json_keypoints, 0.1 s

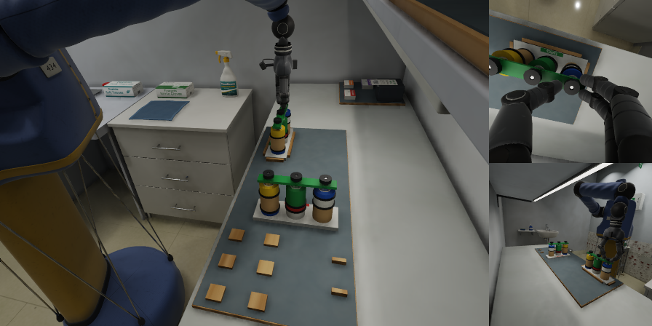R 842 121 166, -1 -1 -100, 22 98 -1, 30, tips 0 -26 176, 15 26 178, -15 26 178. Camera 561 -896 600, 9 82 -56, 98 -16 -8
{"arm": {"points": [842.9, 121.5, 286.0, 836.7, 96.4, 166.2, 847.5, 144.9, 165.7], "thumb": [0.0, -26.3, 176.3], "index": [15.2, 25.7, 177.7], "middle": [-15.2, 26.1, 178.2]}}

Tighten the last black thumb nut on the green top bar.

{"arm": {"points": [844.0, 121.8, 286.1, 848.8, 95.8, 166.2, 837.2, 146.2, 166.0], "thumb": [0.0, -28.0, 176.7], "index": [15.2, 25.9, 177.5], "middle": [-15.2, 26.3, 177.7]}}
